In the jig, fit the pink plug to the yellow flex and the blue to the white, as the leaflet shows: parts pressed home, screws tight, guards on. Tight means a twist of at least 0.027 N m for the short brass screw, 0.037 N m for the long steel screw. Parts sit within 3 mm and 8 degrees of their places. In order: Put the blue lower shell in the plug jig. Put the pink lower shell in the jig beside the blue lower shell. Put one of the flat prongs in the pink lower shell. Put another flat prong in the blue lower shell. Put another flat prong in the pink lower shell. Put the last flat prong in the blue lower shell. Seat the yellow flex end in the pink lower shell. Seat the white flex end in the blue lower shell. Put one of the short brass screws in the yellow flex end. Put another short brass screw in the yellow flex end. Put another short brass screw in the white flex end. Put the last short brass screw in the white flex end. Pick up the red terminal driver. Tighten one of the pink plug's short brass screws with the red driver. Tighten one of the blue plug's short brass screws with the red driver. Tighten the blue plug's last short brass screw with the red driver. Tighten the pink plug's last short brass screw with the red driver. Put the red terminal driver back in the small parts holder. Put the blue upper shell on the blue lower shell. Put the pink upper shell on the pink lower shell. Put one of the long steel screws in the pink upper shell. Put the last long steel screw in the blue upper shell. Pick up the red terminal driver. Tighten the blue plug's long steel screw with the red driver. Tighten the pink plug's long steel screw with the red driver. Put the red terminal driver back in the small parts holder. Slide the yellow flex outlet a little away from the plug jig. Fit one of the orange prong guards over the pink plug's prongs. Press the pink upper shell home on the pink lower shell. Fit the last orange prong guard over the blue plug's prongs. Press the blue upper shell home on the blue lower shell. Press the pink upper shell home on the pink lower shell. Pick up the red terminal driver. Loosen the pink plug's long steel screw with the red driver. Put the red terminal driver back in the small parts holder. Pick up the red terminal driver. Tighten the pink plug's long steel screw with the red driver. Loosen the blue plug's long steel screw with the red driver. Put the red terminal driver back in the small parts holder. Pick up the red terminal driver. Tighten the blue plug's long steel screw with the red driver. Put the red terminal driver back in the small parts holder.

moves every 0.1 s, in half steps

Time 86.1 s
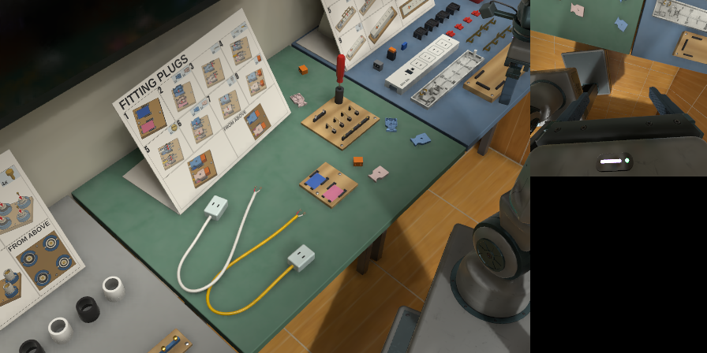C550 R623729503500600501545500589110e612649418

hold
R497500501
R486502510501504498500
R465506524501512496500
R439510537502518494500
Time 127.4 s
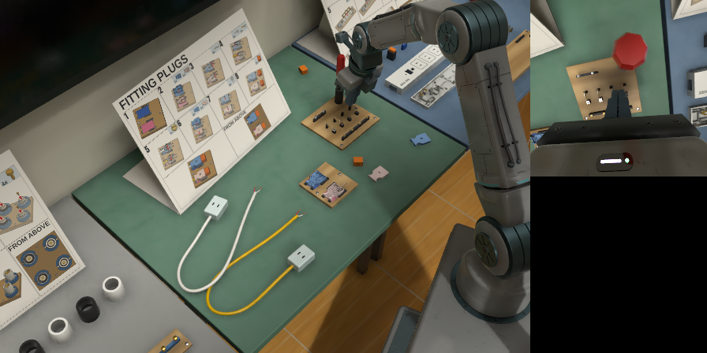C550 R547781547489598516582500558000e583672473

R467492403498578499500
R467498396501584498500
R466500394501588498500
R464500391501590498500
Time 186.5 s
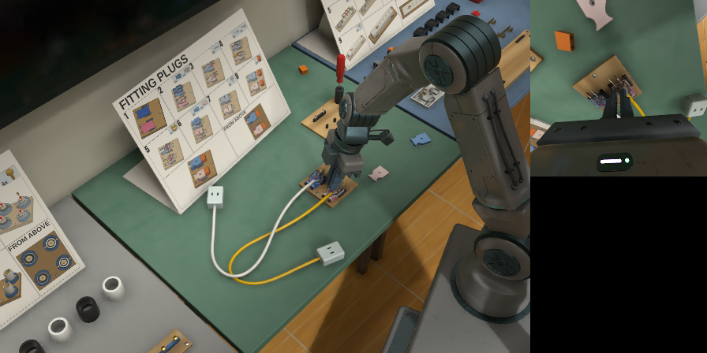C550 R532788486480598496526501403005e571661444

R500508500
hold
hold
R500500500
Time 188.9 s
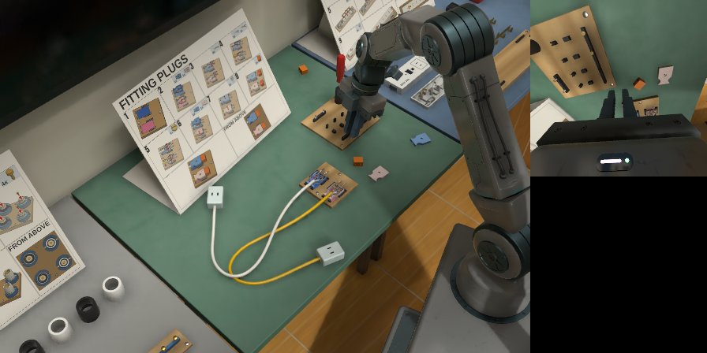C550 R546780523483598488560500420012e575667462

R534510587500474500500
R528516575500478500500
R519522551502486501500
R510524527502492501500
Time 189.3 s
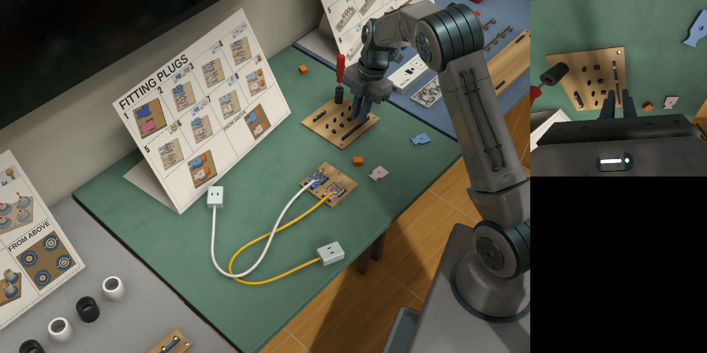C550 R552784536485598486570500429012e575675473

R503514509
hold
R500500500
hold
R500500500
hold
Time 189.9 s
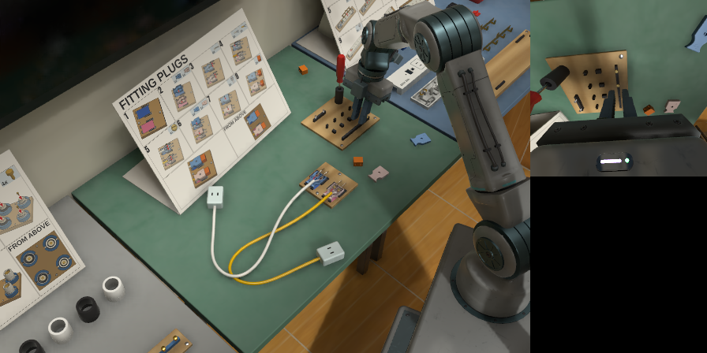C550 R552785537485598486571501430012e575677475

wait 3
R500508500
R500514500
R500516500
R500514500
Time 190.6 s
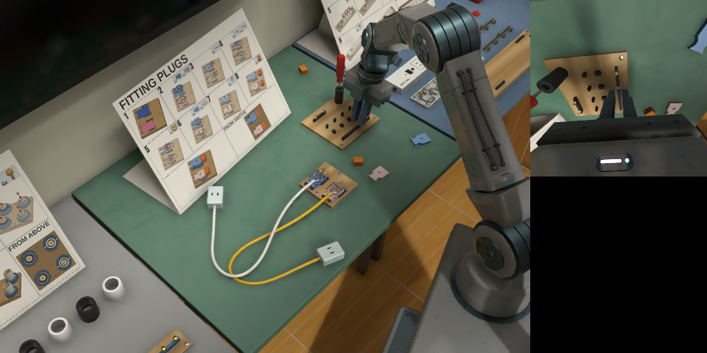C550 R552787537485598486571501430012e575678476

hold
hold
hold
R500502500
hold
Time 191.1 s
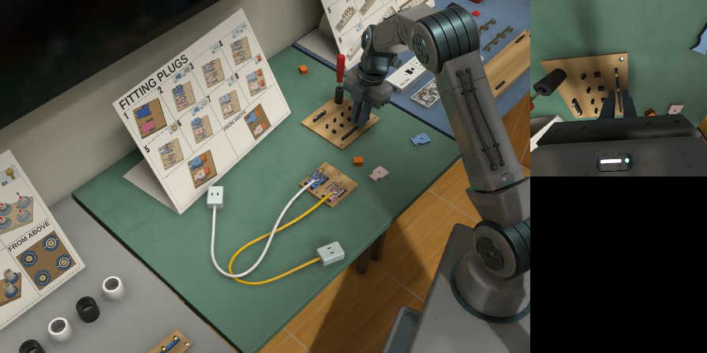C550 R552788537485598486571501430012e575678476

hold
R500500500500500500497
hold
R500502500500500500497
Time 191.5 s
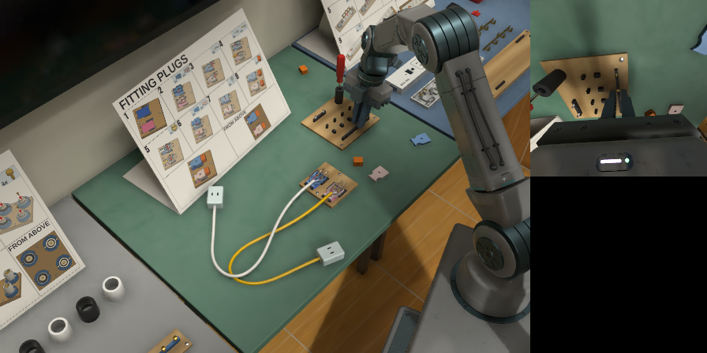C550 R552789537485598486571501430009e575678476

hold
hold
hold
R498496499
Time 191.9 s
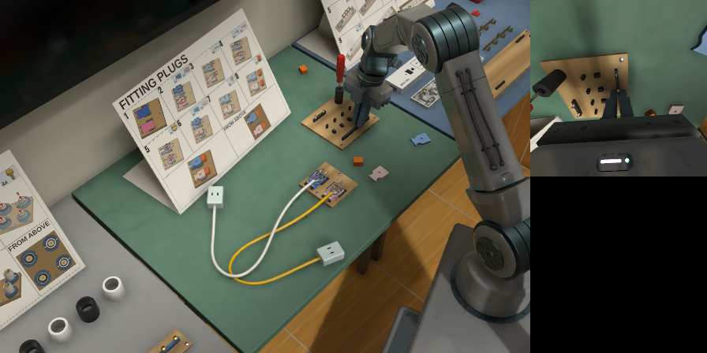C550 R552789537485598486571501430005e575678476

R500492500
R500484500
R499478497
R490470484
